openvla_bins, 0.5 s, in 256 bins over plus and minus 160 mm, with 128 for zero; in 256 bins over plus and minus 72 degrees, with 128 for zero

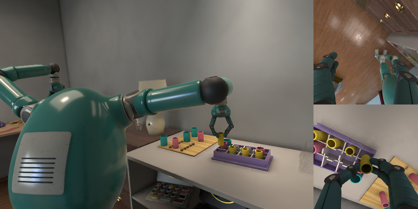R 316 146 906, 5 99 12, -98 3 18, 19, tips 0 -19 145, 12 17 146, -12 17 146. L -632 8 1182, 7 99 12, 98 -5 -18, 126, tips 0 75 145, 12 -74 147, -12 -74 147. Base. Camera 404, -7 -99 -12

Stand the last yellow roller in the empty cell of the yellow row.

129 139 130 128 128 128 8 128 128 128 128 128 128 128 128 128 128 128 128 128 128 128 255 128 128 128 128 128 128 128 128 128 128 128 128
